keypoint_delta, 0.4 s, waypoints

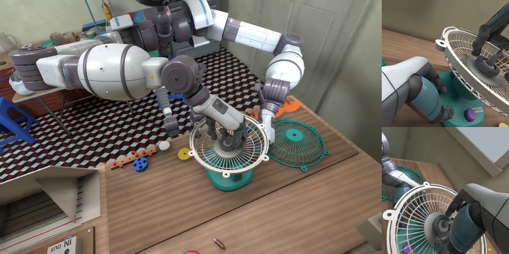R 49 475 370, -1 100 -1, 85 0 -53, 41, tips 21 16 153, 21 99 155, 9 54 93. L 108 595 416, -78 60 -19, -33 -15 93, 19, tips 21 -31 153, 22 -86 155, 9 -54 93. Base. Camera 1454, -10 73 67, 99 13 0

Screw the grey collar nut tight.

R501503493488499468515499540t499500500i500500500m500500500 L501511497499502511505506498t500500500i494486500m500500500 B500500500
